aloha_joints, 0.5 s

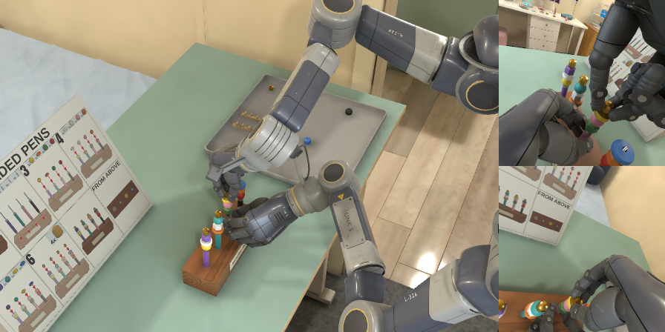R joints 13 100 -104 84 68 -93 118, 544 -84 157, 0 1 -100, 70 -72 -1, 5, tips 15 36 125, 24 56 126, 7 57 126, -10 41 61, -22 41 55. L joints -14 38 -61 78 -30 -94 151, 539 -80 86, 74 -36 -58, -43 -90 0, 6, tips 15 -37 124, 21 -58 126, 4 -58 126, -12 -53 122, -27 -54 109. Torso joints 628. Base. Camera 393 808 1111, 9 -71 -70, -99 -12 0
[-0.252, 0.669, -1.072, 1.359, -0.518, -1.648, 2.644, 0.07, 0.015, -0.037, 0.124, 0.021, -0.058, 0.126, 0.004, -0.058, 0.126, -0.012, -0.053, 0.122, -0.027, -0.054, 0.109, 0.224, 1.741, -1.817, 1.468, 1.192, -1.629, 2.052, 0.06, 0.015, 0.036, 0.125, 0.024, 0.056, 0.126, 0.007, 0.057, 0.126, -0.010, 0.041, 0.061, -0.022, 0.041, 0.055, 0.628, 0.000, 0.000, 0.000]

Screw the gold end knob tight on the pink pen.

[-0.250, 0.668, -1.072, 1.363, -0.519, -1.649, 2.643, 0.00, 0.017, -0.049, 0.120, 0.021, -0.049, 0.123, 0.005, -0.053, 0.123, -0.012, -0.053, 0.122, -0.027, -0.055, 0.109, 0.347, 1.768, -1.820, 1.611, 1.115, -1.420, 1.787, 0.17, 0.015, 0.031, 0.125, 0.024, 0.063, 0.126, 0.007, 0.063, 0.126, -0.010, 0.041, 0.063, -0.022, 0.041, 0.056, 0.627, 0.000, 0.000, 0.000]
